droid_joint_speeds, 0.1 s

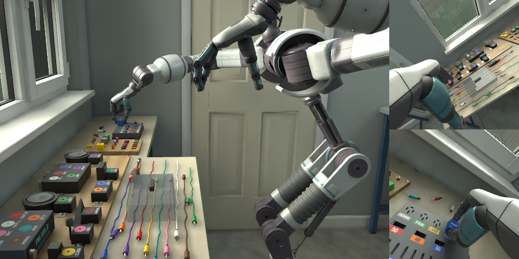R joints 113 60 -92 100 56 -56 52, 820 -333 65, 0 1 -100, 100 -2 0, 8, tips 21 40 152, 24 81 155, 9 56 78. L joints 102 131 -53 128 112 -63 3, 360 582 370, 0 0 -100, -100 0 0, 119, tips 22 14 152, 30 -130 154, 6 -130 154. Torso joints 389. Base. Camera 445 1503 487, 0 -97 -25, -100 0 0

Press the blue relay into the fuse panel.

[-0.03, 0.00, 0.00, 0.00, -0.03, 0.02, 0.02, 1.00, 0.000, 0.000, 0.000, 0.000, 0.000, 0.000, 0.000, 0.000, 0.000, 0.00, 0.00, 0.00, 0.00, 0.00, 0.00, 0.00, 0.00, 0.000, 0.000, 0.000, 0.000, 0.000, 0.000, 0.000, 0.000, 0.000, 0.000, 0.000, 0.000, 0.00]
